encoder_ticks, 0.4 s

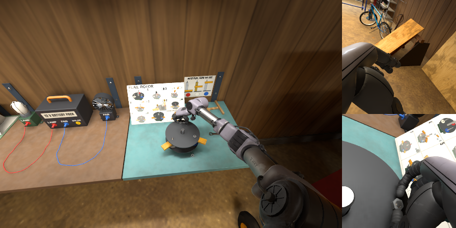R joints 16 52 63 69 -57 -34, 489 -653 125, 0 0 -100, 99 12 0, 10, tips 16 28 108, 22 63 110, 5 43 74, -11 40 66, -27 37 59. L joints 46 6 103 -55 -106 98, 538 459 522, 71 41 -57, 50 -87 0, 96, tips 15 12 123, 26 -105 124, 5 -106 125, -16 -106 122, -40 -102 103. Torso joints 578. Base. Head -58 45. Camera 203 -69 854, 37 -60 -71, -85 -53 0
2234,2640,2765,2832,1398,1664,10,16,28,108,22,63,110,5,43,74,-11,40,66,-27,37,59,2568,2117,3224,1419,843,3169,96,15,12,123,26,-105,124,5,-106,125,-16,-106,122,-40,-102,103,578,0,0,2048,1386,2559

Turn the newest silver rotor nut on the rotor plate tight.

2135,2593,2910,2430,1441,2319,5,16,30,108,22,59,110,5,43,74,-11,40,66,-27,37,59,2568,2117,3224,1419,843,3169,96,15,12,123,26,-105,124,5,-106,125,-16,-106,122,-40,-102,103,578,0,0,2048,1386,2559
